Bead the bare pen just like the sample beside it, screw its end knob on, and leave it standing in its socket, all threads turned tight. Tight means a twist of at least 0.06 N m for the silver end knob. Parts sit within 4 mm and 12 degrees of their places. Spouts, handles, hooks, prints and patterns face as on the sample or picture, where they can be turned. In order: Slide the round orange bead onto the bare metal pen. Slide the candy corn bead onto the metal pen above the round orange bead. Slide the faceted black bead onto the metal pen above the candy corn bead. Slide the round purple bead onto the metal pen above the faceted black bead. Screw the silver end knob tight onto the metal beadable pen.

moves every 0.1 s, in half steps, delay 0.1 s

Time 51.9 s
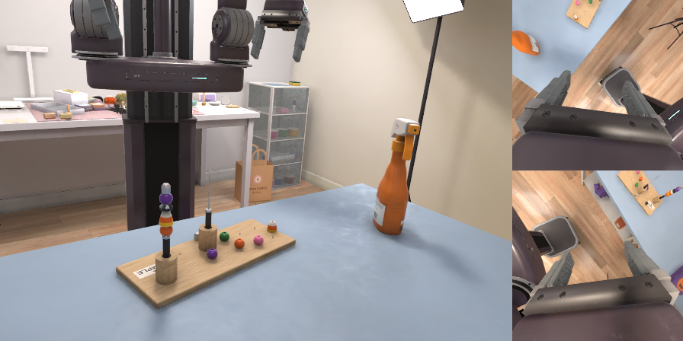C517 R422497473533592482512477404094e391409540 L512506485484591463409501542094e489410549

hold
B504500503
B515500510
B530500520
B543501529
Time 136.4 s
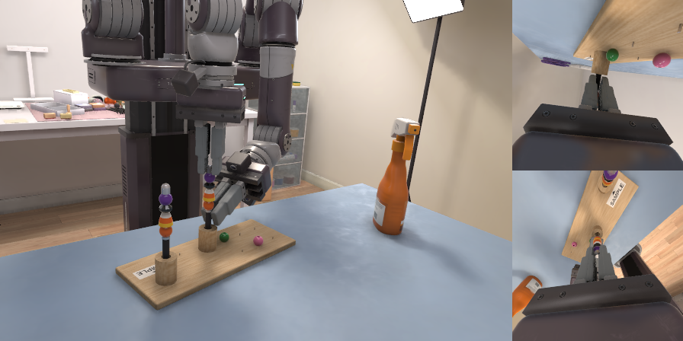C517 R487547396501600500402501520011e459437430 L487568396457539419588500453009e510478459

R498500502500608502500
R498498502500608502500
R498498502500608502500
R499498504500608502500
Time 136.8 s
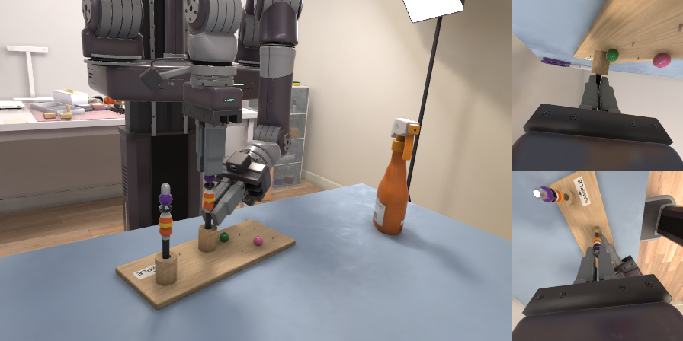C517 R487547396501600500458501591011e459437430 L487568396457540419588500453009e510478459

R499498504500608502500
R499498504500608502500
R499500504500608502500
R499500504502608502500
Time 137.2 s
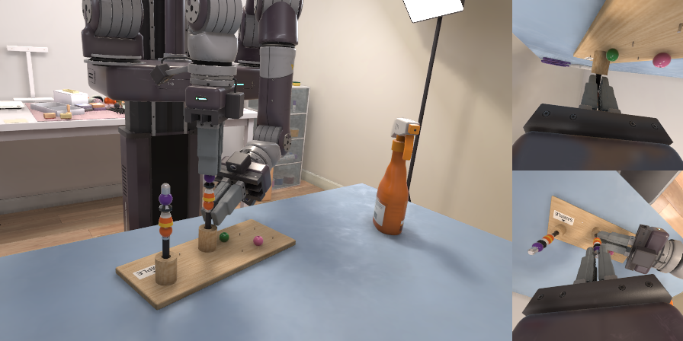C517 R487547396501600499538501593011e459437430 L487568396457539419588500453009e510478459

R498498502502608502500
R498498502500606502500
R499498504500608502500
R499498504500610500500
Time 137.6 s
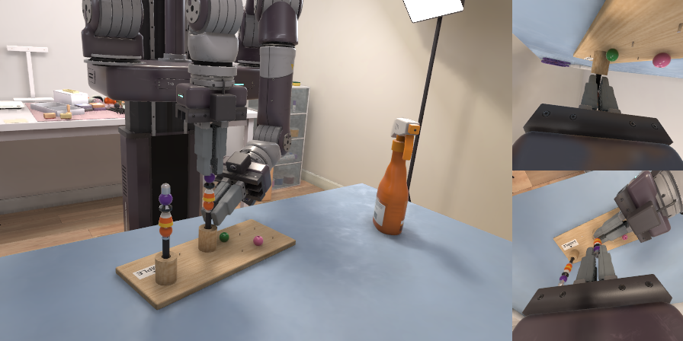C517 R487547396500600500589500545011e459437430 L487568396457539419588500453009e510478459

R498498502500608500500
R498498502500604502500
R500498502500586502500
R500500502500566502500
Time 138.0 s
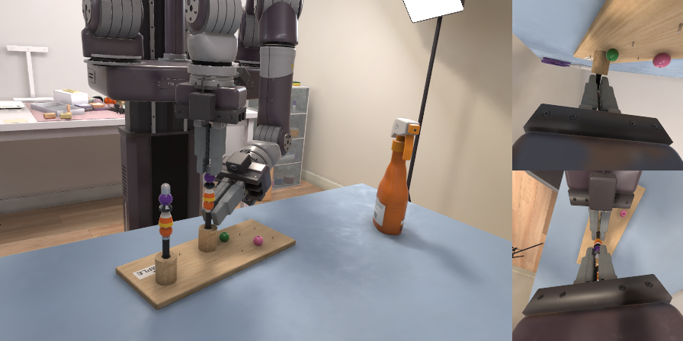C517 R487547396501600500594500467011e459437429 L487568396456539419588500453009e510478459

R498500502498536500500
hold
R499498504
R500498502500500502500
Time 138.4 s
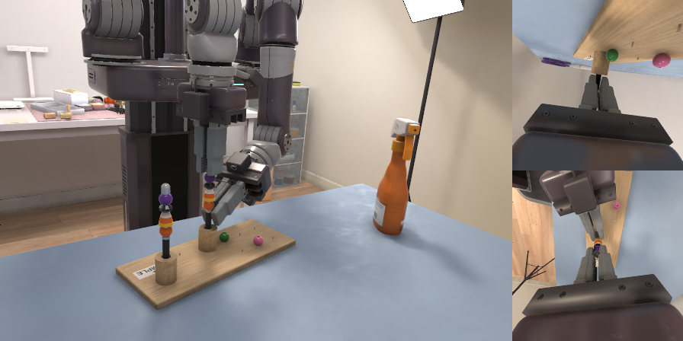C517 R487547396501600499585499447011e459437430 L487568396457539419588500453009e510479459

hold
hold
R499498504500522500500
R499498504500548500500
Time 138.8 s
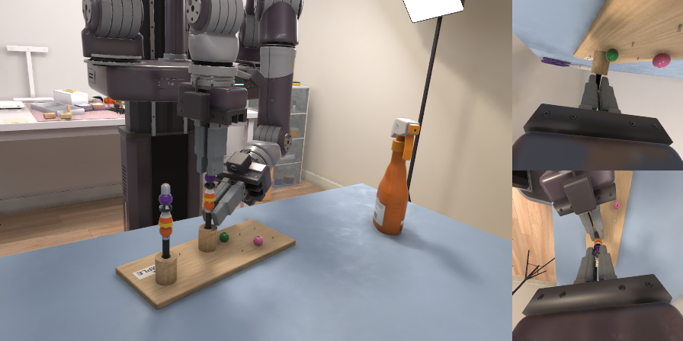C517 R487547396500600500583500445011e459437430 L487568396456539419588500453009e510478459

R498500502500572500500
R498500502500586502500
R498498502500578502500
R500498502500560500500
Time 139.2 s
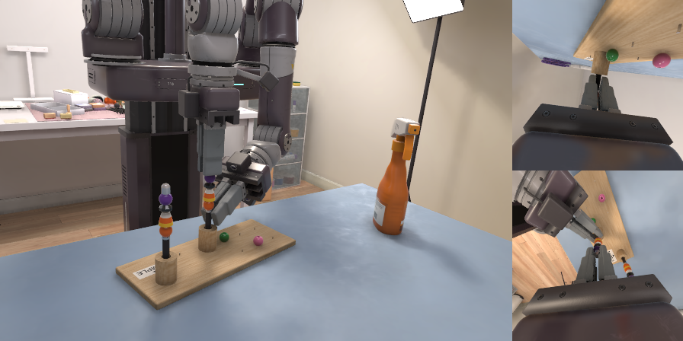C517 R487547396500600500536500407011e459437430 L487568396456539419588500453009e510478459

R501498504500532500500
R498498502500510500504
hold
hold
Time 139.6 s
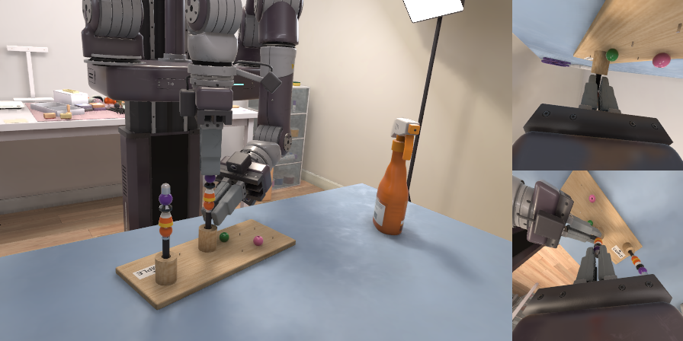C517 R487547396501600500522500403010e459437430 L487568396456540419588500453009e510478459

hold
hold
R501498504500500502513
hold
R500498502
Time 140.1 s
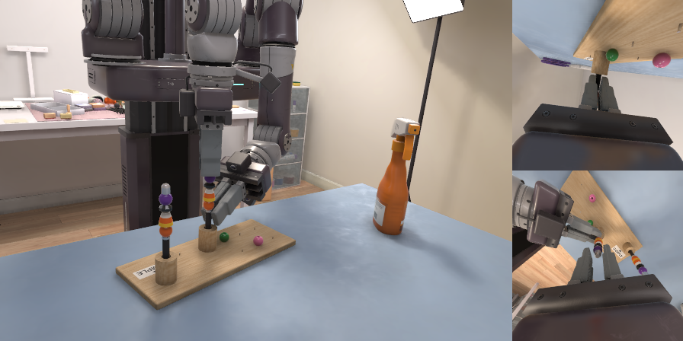C517 R487547396500600500522500403023e459437430 L487568396457539419588500453009e510478459

hold
R500490502 L500498502500500500519
R500478502
R500460502
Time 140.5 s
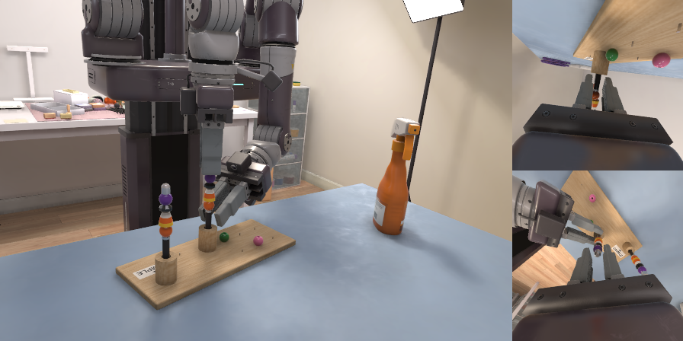C517 R487546396500600500522500403023e459437430 L487568396457539419588500453028e510478459

R500440502
R500432502 L502498510
R500434502 L509496523
R500444502 L518492537
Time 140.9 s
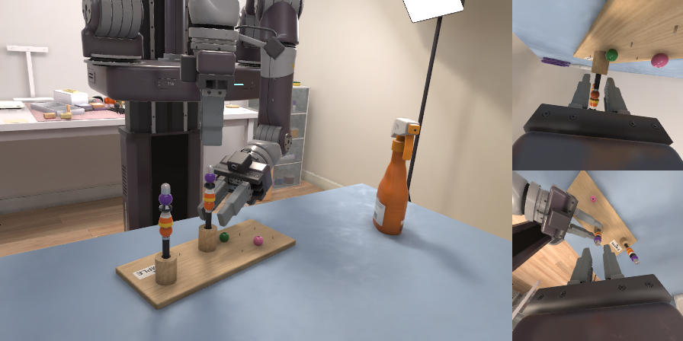C517 R487532396500600500522500403023e455428435 L488568398457540419588500453028e511478459

R500460502 L526484548
R500476502 L529478555
L527470554
R500498502 L523472544
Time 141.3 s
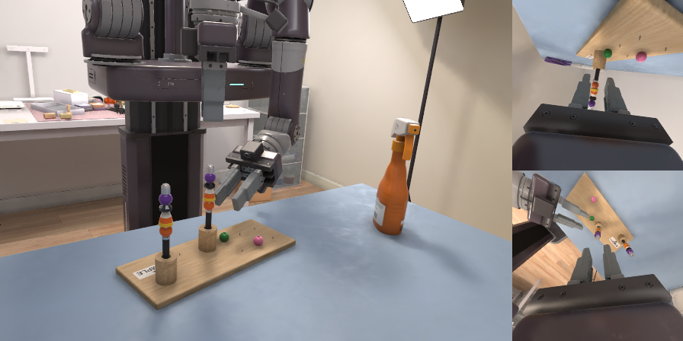C517 R487526396500600500522500403023e453426437 L493565408457540419588500453028e516474462

L516478531
L508486519
hold
hold
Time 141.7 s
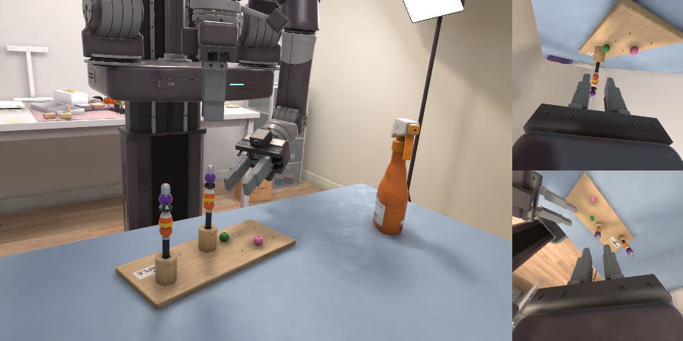C517 R487526396500600500522500403023e453426437 L496561414457540419588500453028e520469466

hold
hold
hold
hold
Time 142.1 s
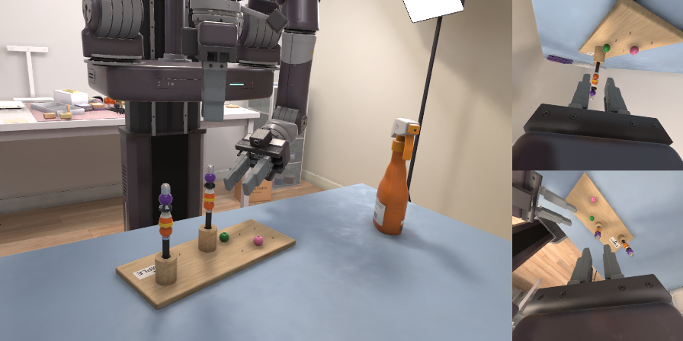C517 R487526396500600500522500403023e453426437 L496561414457540419588500453028e520469466

hold
hold
hold
hold
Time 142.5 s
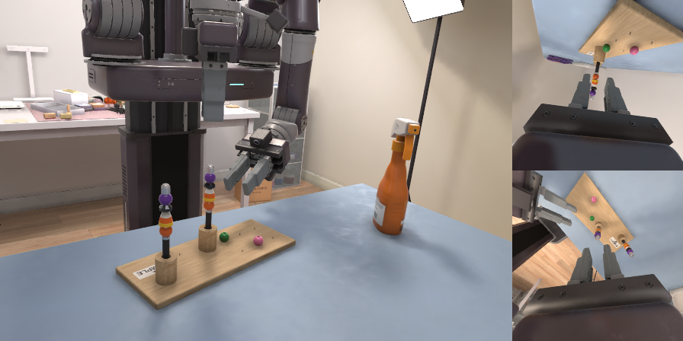C517 R487526396500600500522500403023e453426437 L496561414457540419588500453028e520469466

done
